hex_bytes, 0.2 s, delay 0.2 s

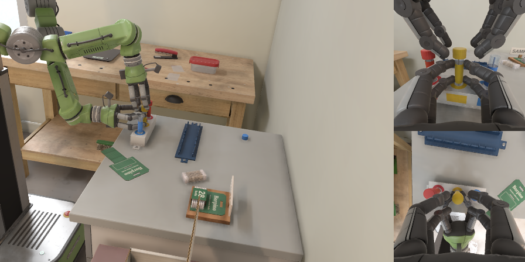R -133 554 1119, 24 97 -4, 3 -5 -100, 33, tips 18 -24 147, 18 24 147, -18 24 146, -18 -25 146. L -129 610 1121, 100 0 3, 3 0 -100, 12, tips 18 13 146, 18 -14 146, -18 -14 146, -18 13 146. Base. Camera 679, 6 50 87, 99 -11 0

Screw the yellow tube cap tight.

7F281582D81375F608BBE800800800800800800800800800800800800800800800800800800FFF800800800800800800800800800800800800800800800
